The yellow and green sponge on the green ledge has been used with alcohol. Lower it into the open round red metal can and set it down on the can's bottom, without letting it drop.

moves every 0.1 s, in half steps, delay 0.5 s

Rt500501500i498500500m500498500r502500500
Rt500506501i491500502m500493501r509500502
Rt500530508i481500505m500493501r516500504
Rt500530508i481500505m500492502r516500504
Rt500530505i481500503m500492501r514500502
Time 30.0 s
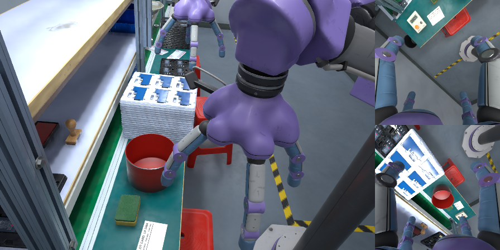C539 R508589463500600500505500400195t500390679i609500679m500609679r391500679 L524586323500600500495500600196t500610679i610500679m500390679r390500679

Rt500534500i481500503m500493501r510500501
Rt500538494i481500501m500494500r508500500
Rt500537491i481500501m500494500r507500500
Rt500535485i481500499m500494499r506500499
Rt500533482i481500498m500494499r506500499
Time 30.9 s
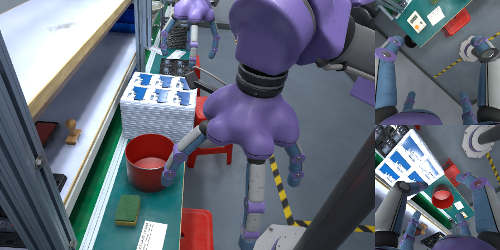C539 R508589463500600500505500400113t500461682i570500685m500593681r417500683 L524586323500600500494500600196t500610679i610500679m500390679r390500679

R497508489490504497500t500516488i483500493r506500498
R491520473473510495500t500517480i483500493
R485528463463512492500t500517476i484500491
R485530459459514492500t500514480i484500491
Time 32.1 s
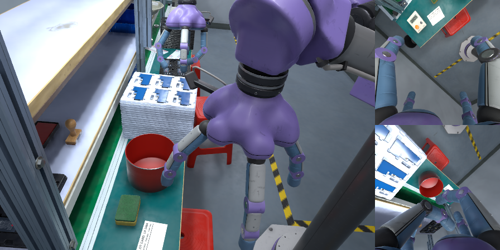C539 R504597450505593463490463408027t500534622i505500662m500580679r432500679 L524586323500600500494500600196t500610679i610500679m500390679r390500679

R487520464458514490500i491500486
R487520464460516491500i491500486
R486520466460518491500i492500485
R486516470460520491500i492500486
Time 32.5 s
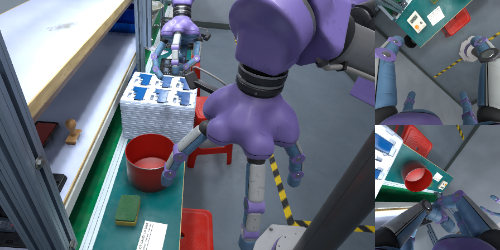C539 R500601441504577437478439424026t500534621i490500647m500580679r432500679 L524586323500600500494500600196t500610679i610500679m500390679r390500679

R487514473462522492500i492500485
R487512473462524492500i492499485
R485508472462524492500
R485504472464526491500
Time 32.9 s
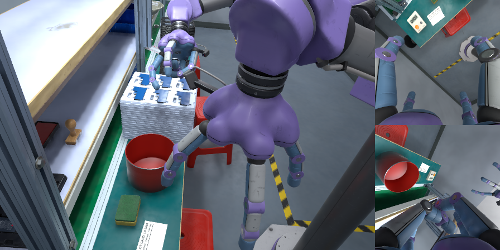C539 R498605433501555417466422448025t500535619i484500639m500580679r432500679 L524586323500600500494500600196t500610679i610500679m500390679r390500679

R487500469464528491500
R489498465467528490500
R490496463469530486500i493499485
R492496462472532484500i493499485
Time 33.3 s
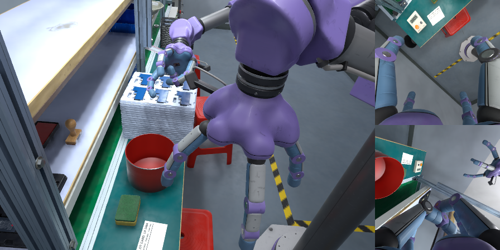C539 R495607426490530405455413478024t500536616i482501636m500580679r432500679 L524586323500600500494500600196t500610679i610500679m500390679r390500679

R495504461475534483500
R496510460476534481500i493499485
R494516459480534478500i493499485
R492522458485534481500
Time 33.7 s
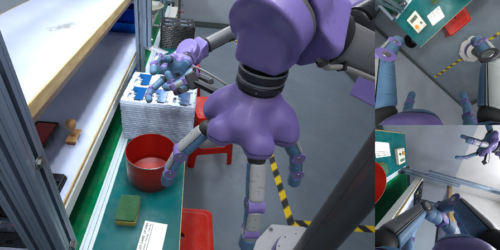C539 R491606420473506404448415510024t500536617i481501635m500580679r432500679 L524586323500600500494500600196t500610679i610500679m500390679r390500679

R492526462489530483500
R492520471493520487500i493499485
R492510480496516491500
R489508486495514493500i493499485
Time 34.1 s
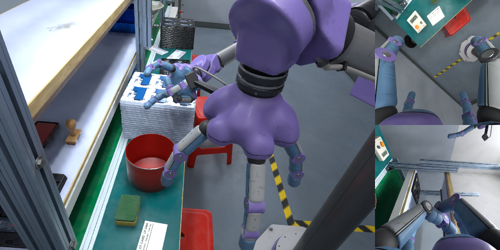C539 R489606412450493413444427539024t500536615i481501634m500580679r432500679 L524586323500600500494500600196t500610679i610500679m500390679r390500679

R493510483496512491500
R494512481497510492500i493499485
R491514478497512489500
R482520466494520481500
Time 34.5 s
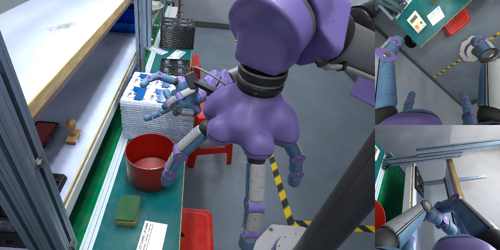C539 R486610405433492426445438557024t500536616i481501633m500580679r432500679 L524586323500600500494500600196t500610679i610500679m500390679r390500679

R475528451493526474500
R472534441494524468500i493499485
R472538436495518461500
R471542434495512457500
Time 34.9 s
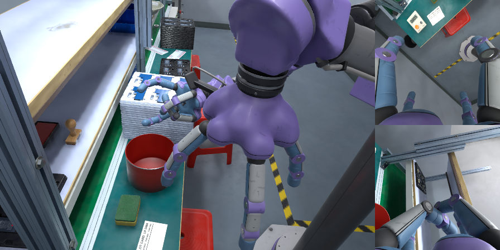C539 R484613402426494433447443563024t500537614i481501633m500580679r432500679 L524586323500600500494500600196t500610679i610500679m500390679r390500679

R474546433498504456500i493499485
R476548434500498455500
R476548436503494454500
R478550442503492454500
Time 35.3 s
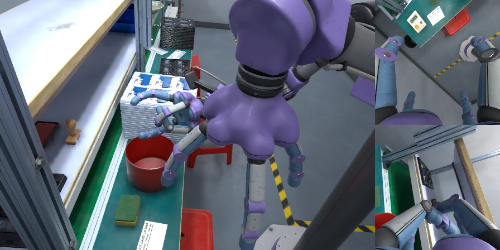C539 R479619393416504445449456574024t500536615i480501632m500580679r432500679 L525586323500600500494500600196t500610679i610500679m500390679r390500679

R480552447505490455500
R481556454507490456500
R481560459507490456500
R481564468509492455500
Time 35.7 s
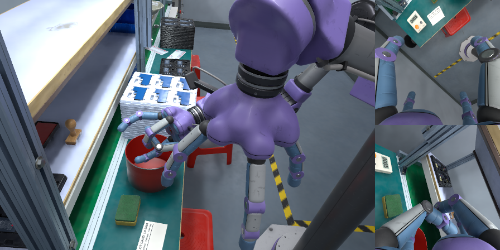C539 R473630378420529448441476577024t500537615i480501633m500580679r433500679 L524586323500600500494500600196t500610679i610500679m500390679r390500679

R481566475509494455500
R484564483510494458500
R487562491510494463500
R492554498510496467500
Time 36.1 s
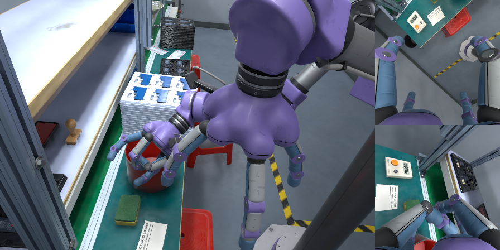C539 R469642367437554444432495573024t500536614i480501633m500580679r433500679 L524586323500600500495500600196t500610679i610500679m500390679r390500679

R497548505509496469500
R500542509508496471500
R500528509506498480500
Ri493499486
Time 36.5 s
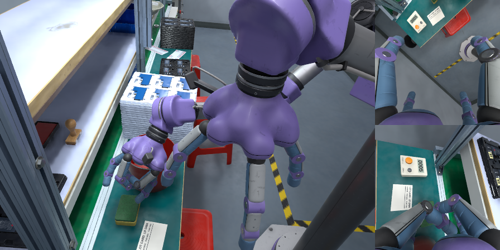C539 R466657361461574445429514569024t500536615i480501633m500580679r433500679 L524586323500600500494500600196t500610679i610500679m500390679r390500679

hold
hold
R500522496
R499544493500502500500
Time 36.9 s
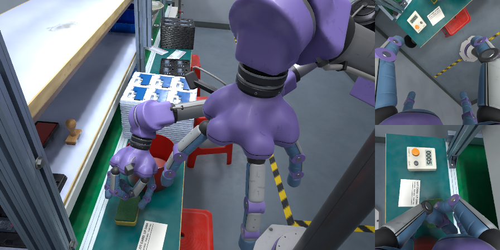C539 R465668361481584448432527568024t500537614i480501633m500580679r433500679 L524586323500600500494500600196t500610679i610500679m500390679r390500679

R500550496
R498540499
R500532500i494499486
R500524500
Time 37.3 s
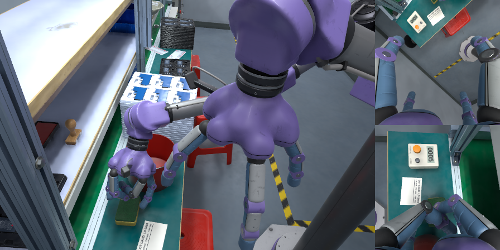C539 R465670362484585449433528568024t500536615i479501632m500580679r433500679 L524586323500600500495500600196t500610679i610500679m500390679r390500679

R500514500
hold
Ri494500486
hold
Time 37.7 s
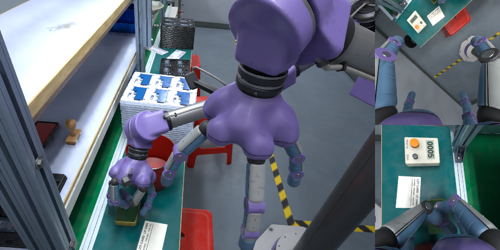C539 R465679361484585449433529569024t500537614i479501633m500580679r433500679 L524586323500600500494500600196t500610679i610500679m500390679r390500679

Ri494499486m500487500r513500500
Rm500483500r512500501
Rm500484500r512500500
Rm500486500r512500500
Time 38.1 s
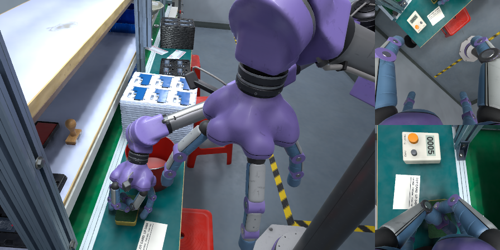C539 R465682361484585449433528569024t500536614i479500633m500580679r433500679 L524586323500600500494500600196t500610679i610500679m500390679r390500679

Rm500487500r511500499
hold
Ri493499486r505501500
hold
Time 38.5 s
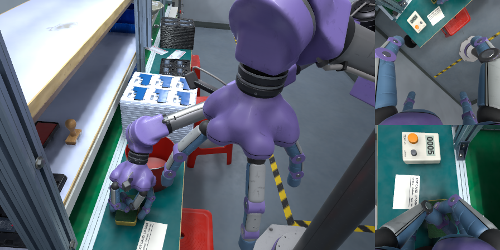C539 R465682361484585449433528569011t500537615i479500632m500567679r443500679 L524586323500600500494500600196t500610679i610500679m500390679r390500679

Ri493499486
hold
hold
R498480499501500498500
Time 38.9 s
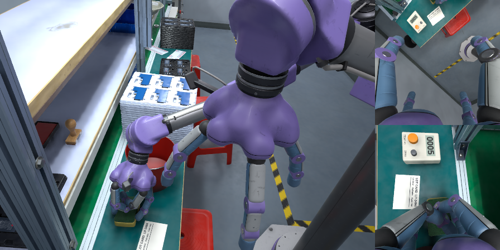C539 R465682361484585449433528569000t500537612i480501634m501555679r452499679 L524586323500600500494500600196t500610679i610500679m500390679r390500679

R498460499500498496500
R496440500
R496428503500498496500
R498416508499498497500i493499486
R498410517496498498500
